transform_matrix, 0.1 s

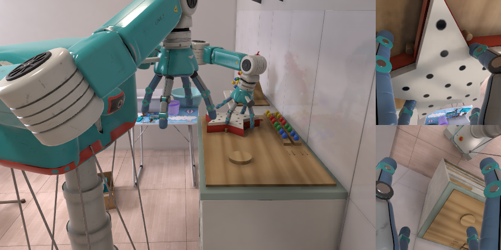R 394 -145 247, 0 0 -100, 1 100 0, 126, tips 0 -73 123, 72 0 123, 0 72 123, -72 0 123. L 418 400 52, -28 10 -95, -32 -95 0, 99, tips 0 56 123, 76 0 122, 0 -56 124, -84 0 118. Base. Camera 603 -686 436, -31 88 -36, 95 32 -2
right matrix: -1.000 0.008 -0.001 0.394 0.008 1.000 0.000 -0.145 0.001 0.000 -1.000 0.247; gripper: 0.126; thumb: 0.000 -0.073 0.123; index: 0.072 0.000 0.123; middle: 0.000 0.072 0.123; ring: -0.072 0.000 0.123
left matrix: 0.905 -0.318 -0.282 0.418 -0.303 -0.948 0.097 0.400 -0.298 -0.002 -0.955 0.052; gripper: 0.099; thumb: 0.000 0.056 0.123; index: 0.076 0.000 0.122; middle: 0.000 -0.056 0.124; ring: -0.084 0.000 0.118
base: 0.000 0.000 0.000

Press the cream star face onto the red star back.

left matrix: 0.906 -0.318 -0.280 0.418 -0.303 -0.948 0.096 0.400 -0.296 -0.003 -0.955 0.044; gripper: 0.085; thumb: 0.000 0.029 0.121; middle: 0.000 -0.017 0.118; ring: -0.085 0.000 0.118
